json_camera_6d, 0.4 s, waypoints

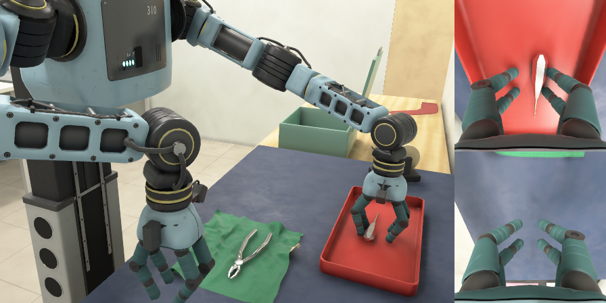R -76 191 583, -1 94 35, 91 15 -39, 22, tips 19 -19 131, 19 19 131, -19 19 131, -19 -19 131. L 324 166 885, -1 94 35, -90 -16 41, 41, tips 19 32 132, 19 -25 131, -19 -25 131, -19 28 131. Base. Camera 485, 1 -94 -35
{"right": {"position": [-0.076, 0.191, 0.583], "rotation": [0.415, -0.315, 0.854, 0.910, 0.153, -0.386], "gripper": 0.022, "thumb": [0.019, -0.019, 0.131], "index": [0.019, 0.019, 0.131], "middle": [-0.019, 0.019, 0.131], "ring": [-0.019, -0.019, 0.131]}, "left": {"position": [0.324, 0.166, 0.885], "rotation": [-0.441, 0.312, -0.842, -0.897, -0.163, 0.410], "gripper": 0.041, "thumb": [0.019, 0.032, 0.132], "index": [0.019, -0.025, 0.131], "middle": [-0.019, -0.025, 0.131], "ring": [-0.019, 0.028, 0.131]}, "base": [0.000, 0.000, 0.000]}

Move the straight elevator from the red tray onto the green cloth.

{"right": {"position": [-0.076, 0.191, 0.583], "rotation": [0.415, -0.314, 0.854, 0.910, 0.153, -0.386], "gripper": 0.022, "thumb": [0.019, -0.019, 0.131], "index": [0.019, 0.020, 0.130], "middle": [-0.019, 0.019, 0.131], "ring": [-0.019, -0.019, 0.131]}, "left": {"position": [0.324, 0.167, 0.886], "rotation": [-0.441, 0.311, -0.842, -0.897, -0.164, 0.410], "gripper": 0.024, "thumb": [0.019, 0.023, 0.132], "index": [0.019, -0.016, 0.131], "middle": [-0.019, -0.018, 0.131], "ring": [-0.019, 0.018, 0.131]}, "base": [0.000, 0.000, 0.000]}
